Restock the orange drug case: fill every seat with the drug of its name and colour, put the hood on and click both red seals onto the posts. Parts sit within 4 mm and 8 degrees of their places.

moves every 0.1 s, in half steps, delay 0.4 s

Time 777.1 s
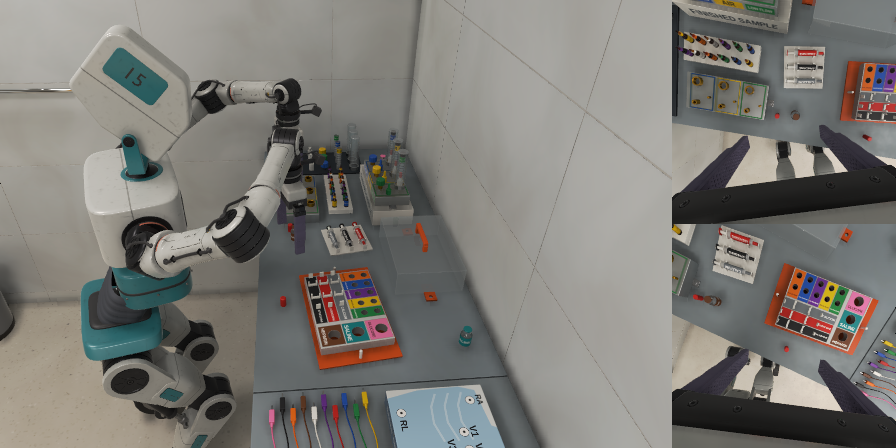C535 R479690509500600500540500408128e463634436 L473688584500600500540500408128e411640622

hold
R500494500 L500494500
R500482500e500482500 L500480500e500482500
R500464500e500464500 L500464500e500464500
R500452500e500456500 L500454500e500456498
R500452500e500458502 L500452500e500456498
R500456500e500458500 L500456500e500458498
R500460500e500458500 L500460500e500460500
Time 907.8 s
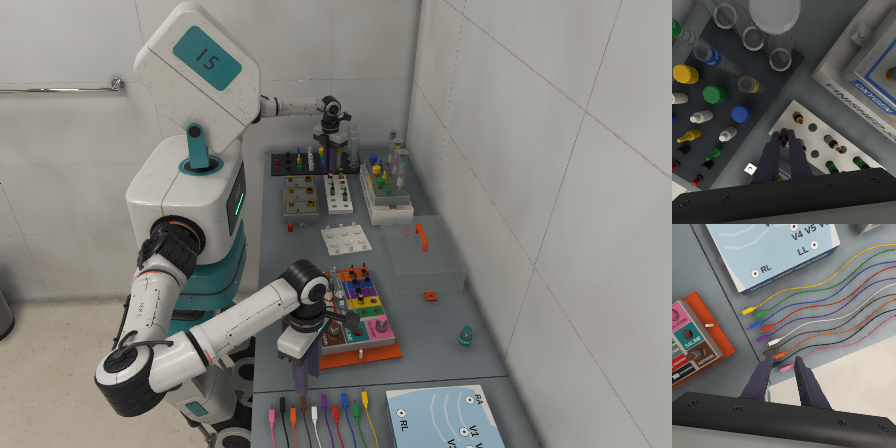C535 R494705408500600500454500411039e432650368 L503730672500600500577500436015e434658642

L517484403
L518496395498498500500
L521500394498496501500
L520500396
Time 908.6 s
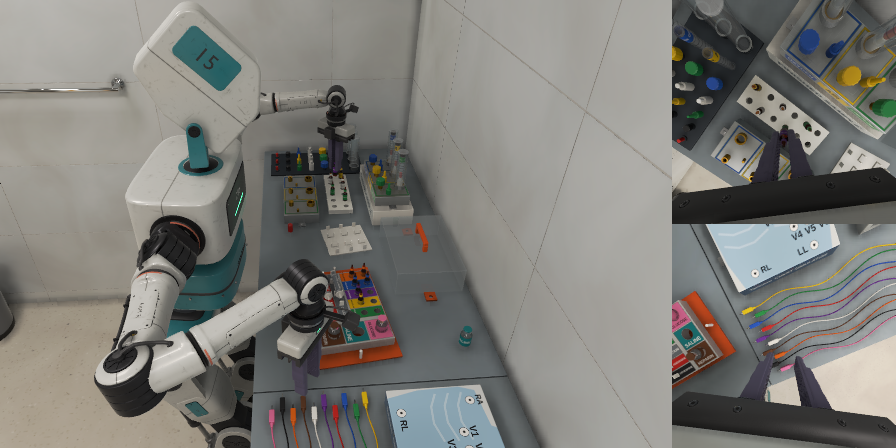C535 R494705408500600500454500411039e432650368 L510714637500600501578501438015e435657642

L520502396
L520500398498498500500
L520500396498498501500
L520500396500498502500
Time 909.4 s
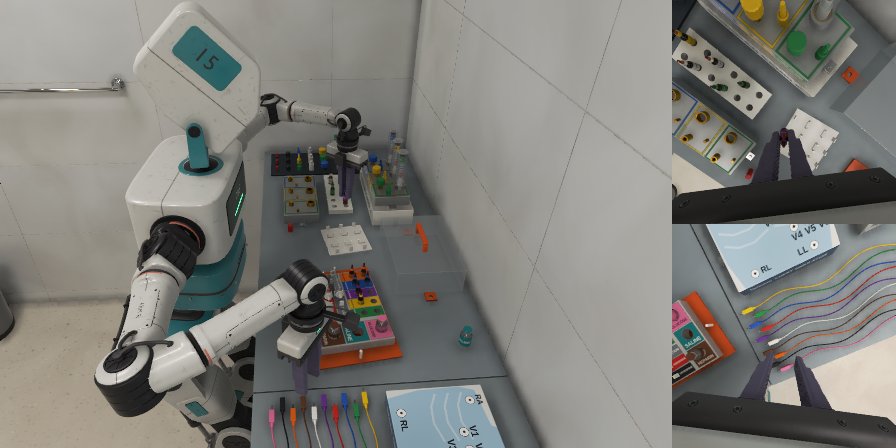C535 R494705408500600500454500411039e432650368 L518715590500600501580501440015e457656636

L520500396498498500500e570498447
L520500396e570494438
L520500396500498500500
L520500396
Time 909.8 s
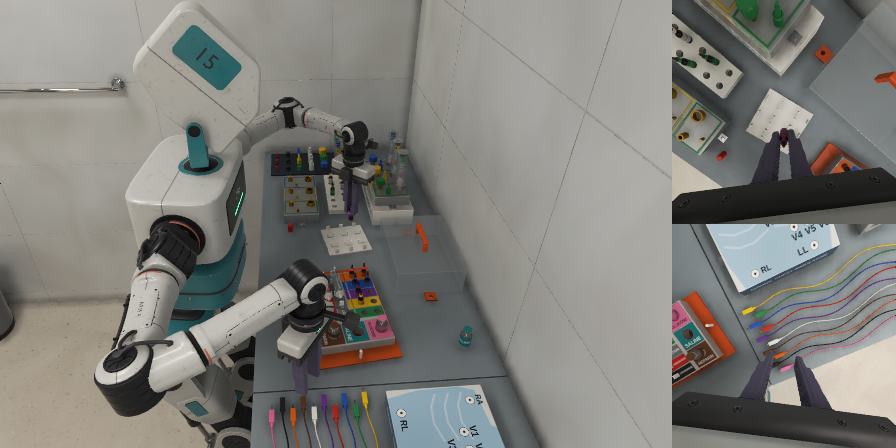C535 R494705408500600500454500411039e432650368 L522715567500600500581500442015e473656627

L520500396499498498500
L520500398499496498500
L520500398
L520502398
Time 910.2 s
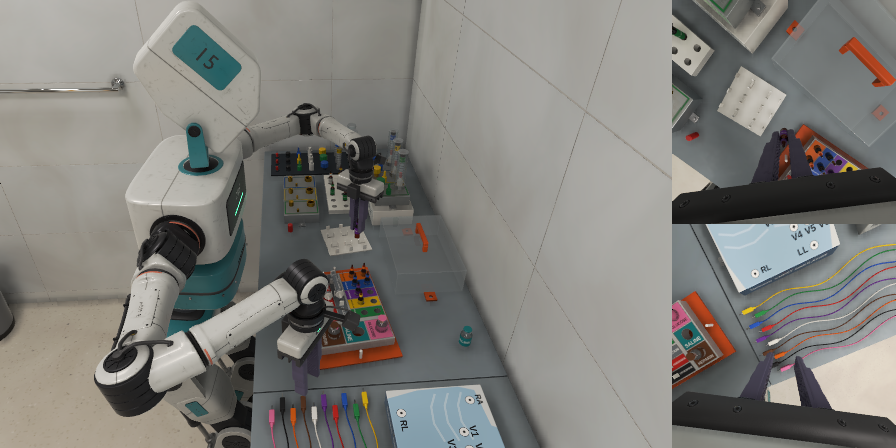C535 R494705408500600500454500411039e432650368 L526715547499600501582501443015e489655611

L519504400498498500500
L518510408
L514528431
L508544459
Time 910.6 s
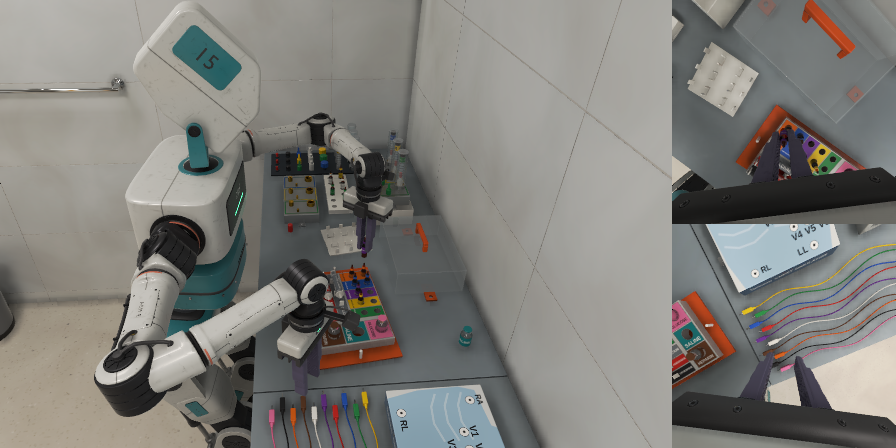C535 R494705408500600500454500411039e432650368 L530715524500600501583501444015e499655592

L504550482
L501544496
L500526500
L500508500500498498500
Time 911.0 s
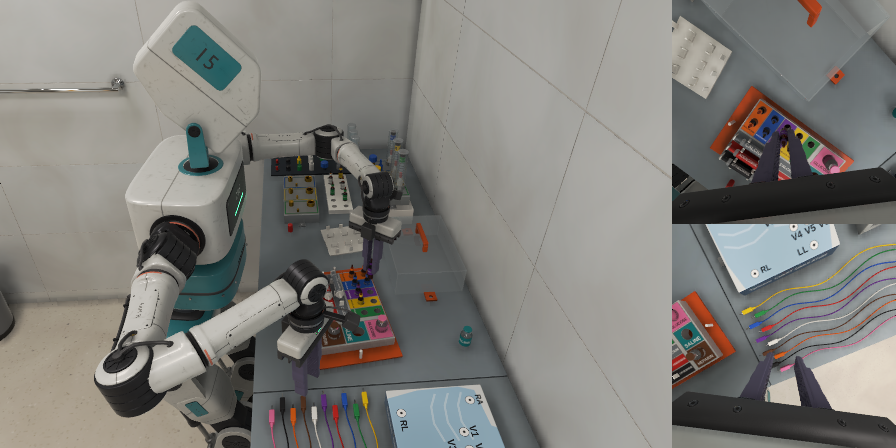C535 R494705408500600500454500411039e432650368 L533722508499600500583501445015e503657577

hold
L500500500500500500500
hold
hold
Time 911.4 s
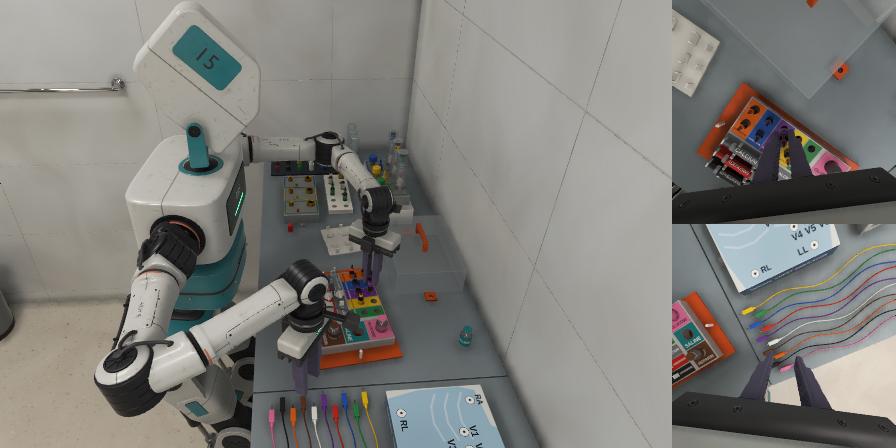C535 R494705408500600500454500411039e432650368 L533727508500600500584500445015e503660577

L500506500
L500514500
L500516500
L500514500
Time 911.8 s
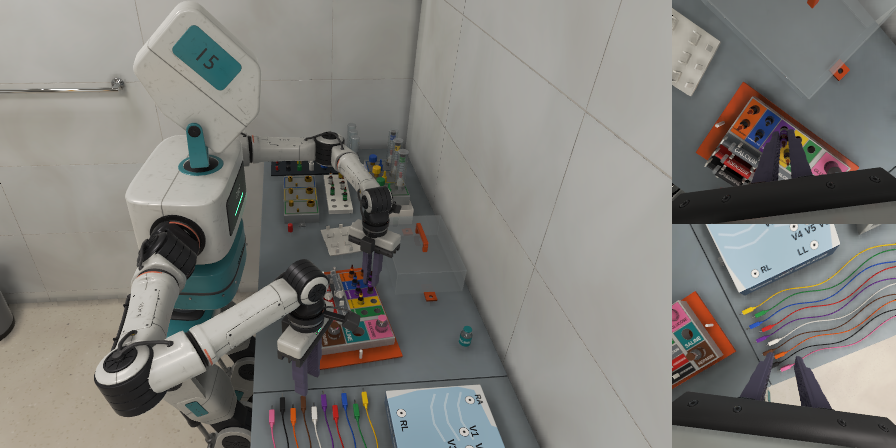C535 R494705408500600500454500411039e432650368 L533727508500600500584500445015e503660577

L500508500
L500504500
hold
hold
